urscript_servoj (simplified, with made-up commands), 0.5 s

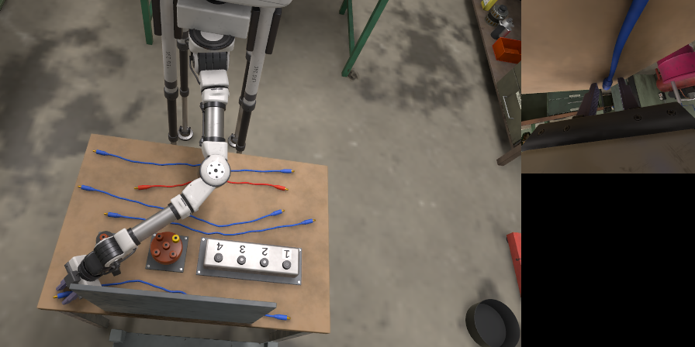R joints -16 71 88 65 104 36 6, 935 -324 17, 45 -59 -67, 80 60 1, 35. Torso joints 650. Base. Camera 1092 66 1256, -45 11 -88, -7 98 16
servoj([-0.2713, 1.2447, 1.5373, 1.1269, 1.8142, 0.6270, 0.1005])
rq_move(174)
set_torso([0.650])
set_base([0.000, 0.000, 0.0000])

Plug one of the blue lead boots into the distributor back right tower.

servoj([-0.2707, 1.2468, 1.5388, 1.1280, 1.8181, 0.6283, 0.0966])
rq_move(255)
